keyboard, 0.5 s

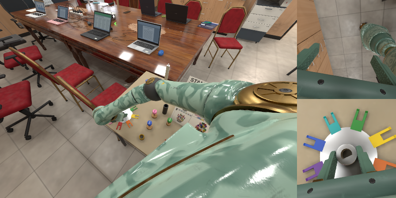R -173 623 351, 23 83 51, 91 0 -41, 41. L -476 111 -275, 0 100 0, 80 0 60, 110. Base. Head -37 53. Camera 1424, 0 79 61, 100 0 0

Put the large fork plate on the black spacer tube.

R> d1 r26 w1 x10
